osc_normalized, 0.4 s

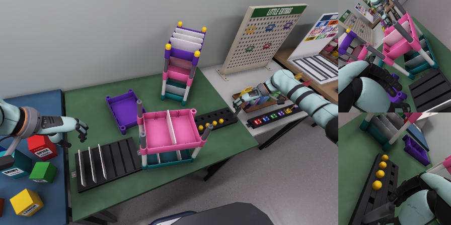R 552 -344 860, 0 1 -100, 18 98 1, 31, tips 13 18 105, 18 61 106, 4 61 105. L 403 337 1018, 0 0 -100, -42 91 0, 21, tips 13 -22 105, 18 -56 105, 3 -56 105. Base. Camera 154 175 1437, 58 -22 -79, -22 -97 11

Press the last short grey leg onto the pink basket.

[0.003, 0.003, -0.054, 0.000, 0.000, 0.000, 0.24, 0.000, 0.000, 0.000, 0.000, 0.000, 0.000, 0.000, 0.000, 0.000, 0.000, 0.000, 0.000, 0.000, 0.000, 0.000, 0.47, 0.000, 0.000, 0.000, 0.000, 0.000, 0.000, 0.000, 0.000, 0.000, 0.000, 0.000, 0.000]
